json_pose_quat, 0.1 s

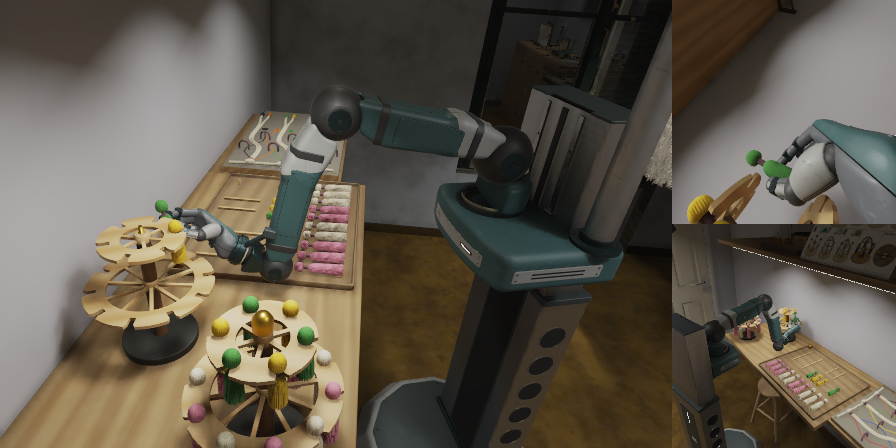R 706 -32 202, 75 53 39, 46 -85 26, 8, tips 16 31 124, 16 64 125, 7 45 63. Base. Camera 568 741 658, -20 -83 -51, -98 20 6
{"arm": {"position": [0.706, -0.032, 0.202], "rotation": [0.134, -0.496, -0.240, -0.823], "gripper": 0.008, "thumb": [0.016, 0.031, 0.124], "index": [0.016, 0.064, 0.125], "middle": [0.007, 0.045, 0.063]}, "base": [0.000, 0.000, 0.000]}

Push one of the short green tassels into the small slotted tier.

{"arm": {"position": [0.710, -0.024, 0.201], "rotation": [0.132, -0.495, -0.246, -0.823], "gripper": 0.000, "thumb": [0.017, 0.042, 0.120], "index": [0.018, 0.052, 0.122], "middle": [0.007, 0.044, 0.063]}, "base": [0.000, 0.000, 0.001]}
